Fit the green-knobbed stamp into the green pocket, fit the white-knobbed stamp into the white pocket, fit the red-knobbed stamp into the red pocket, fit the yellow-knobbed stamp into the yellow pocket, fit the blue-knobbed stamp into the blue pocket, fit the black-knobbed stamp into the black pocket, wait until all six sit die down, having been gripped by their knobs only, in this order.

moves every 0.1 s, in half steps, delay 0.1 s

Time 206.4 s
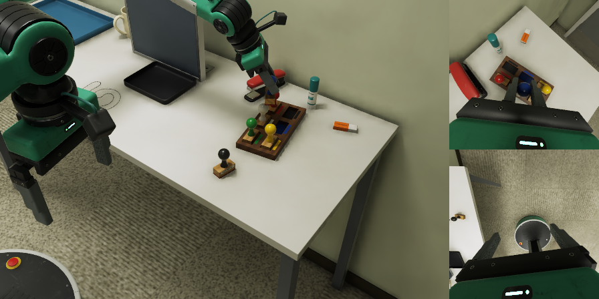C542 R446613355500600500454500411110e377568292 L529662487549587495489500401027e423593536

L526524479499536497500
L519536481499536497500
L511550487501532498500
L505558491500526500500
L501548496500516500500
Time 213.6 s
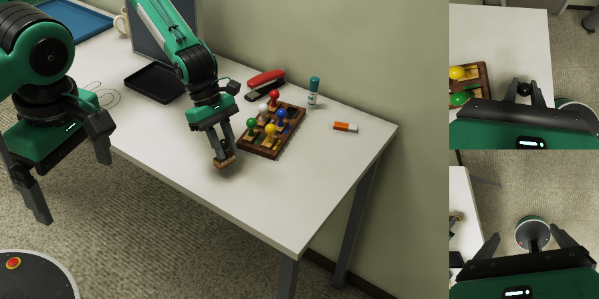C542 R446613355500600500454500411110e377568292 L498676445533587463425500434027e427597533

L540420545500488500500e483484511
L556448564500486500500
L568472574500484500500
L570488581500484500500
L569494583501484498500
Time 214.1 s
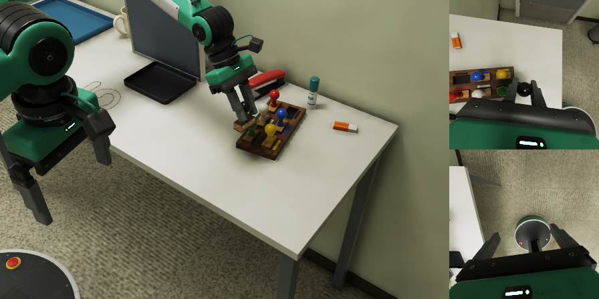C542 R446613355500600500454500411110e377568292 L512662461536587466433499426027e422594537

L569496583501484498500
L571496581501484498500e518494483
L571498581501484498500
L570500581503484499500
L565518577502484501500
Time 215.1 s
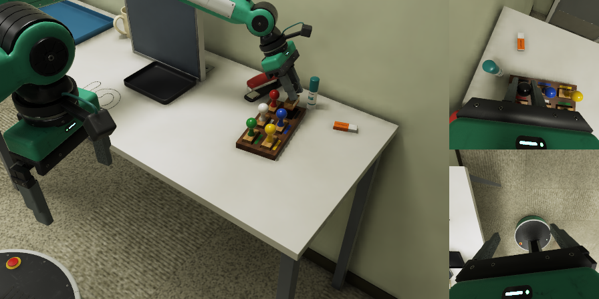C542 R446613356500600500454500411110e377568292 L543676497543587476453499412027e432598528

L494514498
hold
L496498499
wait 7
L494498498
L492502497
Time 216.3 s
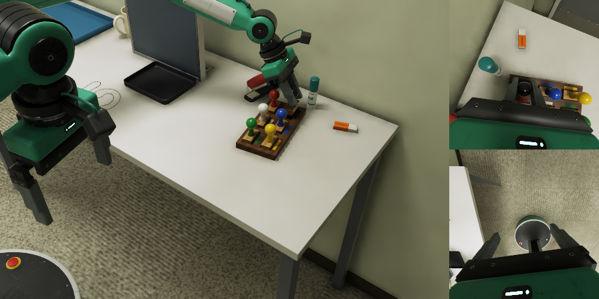C542 R446613355500600500454500411110e377568292 L543679497544587476453500412027e433599526

L494504500
L496506499
L496508499
L496508499
L498508499
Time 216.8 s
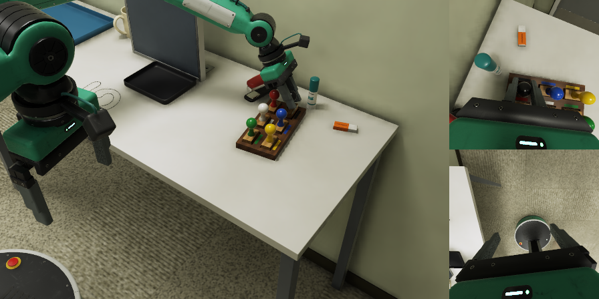C542 R446613355500600500454500411110e377568292 L543682497544587476453500412027e433600526

L498508499
L496508499
L496506499
L496502499
hold
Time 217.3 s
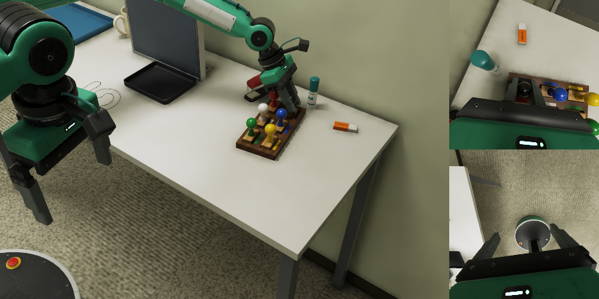C542 R446613355500600500454500411110e377568292 L543684497544587476453500412027e434601526

hold
L498502499500500500520
hold
hold
L497496497
L494492498
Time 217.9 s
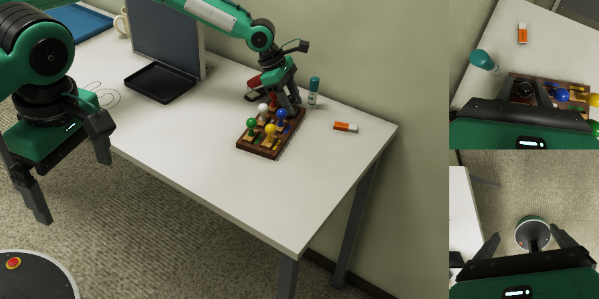C542 R446613356500600500454500411110e377568292 L543685497544587476453499412047e434601525

L491480501
L490464505500500500532
L483434507
L474410508502500501540
L466396505503500499540e463472534
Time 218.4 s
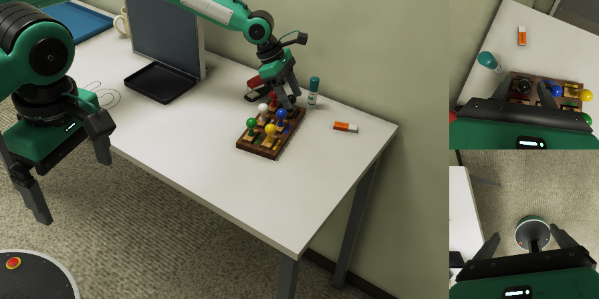C542 R446613355500600500454500411110e377568292 L540675498544587476453499412080e428597532

L460396499e461476535
L456404493
L456418493
L468440493
L479462495
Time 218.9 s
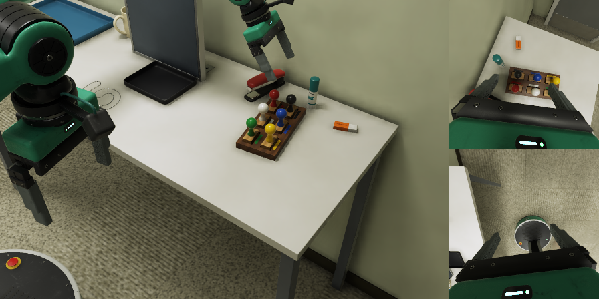C542 R446613355500600500454500411110e377568292 L531653498544587477453501412110e419594540

L489480496
hold
hold
hold
hold
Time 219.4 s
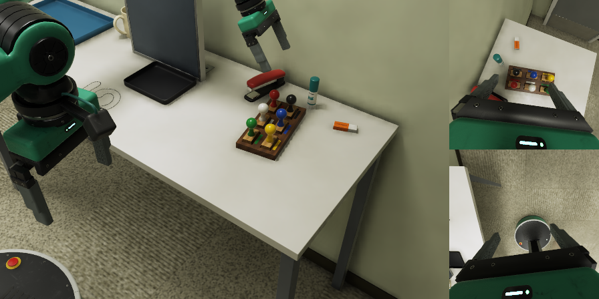C542 R446613355500600500455500411110e377568292 L529648498544587477453500412110e417594541

hold
hold
hold
hold
hold
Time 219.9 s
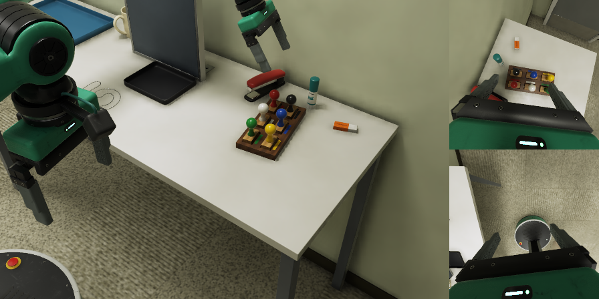C542 R446613355500600500455500411110e377568292 L529648498544587477453500412110e417594541

hold
hold
hold
hold
hold
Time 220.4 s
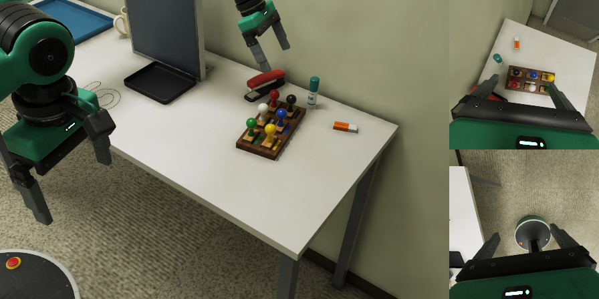C542 R446613355500600500454500411110e377568292 L529648498544587477453500412110e417594541

hold
hold
hold
hold
hold
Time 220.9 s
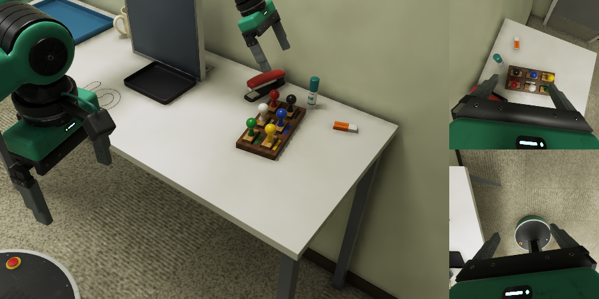C542 R446613355500600500454500411110e377568292 L529648498544587477453500412110e417594541

done
